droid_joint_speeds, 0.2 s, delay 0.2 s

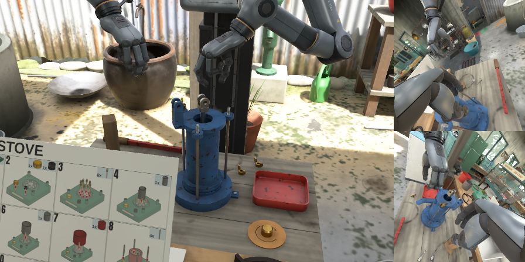R joints 113 95 -129 137 89 -24 4, 467 -186 343, 0 1 -100, 60 80 0, 23, tips 17 27 123, 25 66 124, 6 67 124, -13 40 66. L joints 11 31 -38 139 36 -81 2, 400 11 300, 3 -5 -100, -48 87 -5, 34, tips 16 -21 123, 26 -72 124, 6 -72 124, -13 -40 67. Torso joints 673. Base. Camera 1312 126 685, -85 -15 -51, -17 98 0

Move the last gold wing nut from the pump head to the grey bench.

[0.00, 0.00, 0.00, 0.00, -0.01, 0.00, 0.01, 0.76, 0.000, 0.000, 0.000, 0.000, 0.000, 0.000, 0.000, 0.000, 0.000, 0.000, 0.000, 0.000, 0.40, -0.25, -0.03, -0.64, 0.27, 0.14, -0.34, 0.64, 0.000, 0.000, 0.000, 0.000, 0.000, 0.000, 0.000, 0.000, 0.000, 0.000, 0.000, 0.000, 0.000, 0.000, 0.000, 0.00]
